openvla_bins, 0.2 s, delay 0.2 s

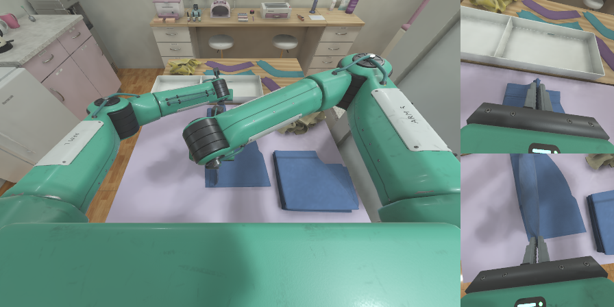R -45 10 517, 0 15 99, 100 -1 0, 5. L -44 -291 852, 0 -19 98, 100 1 0, 7. Base. Head 0 56. Camera 1490, 0 -55 -83

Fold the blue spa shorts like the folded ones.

129 128 128 128 128 128 10 129 128 128 128 128 128 15 128 128 128 128 128
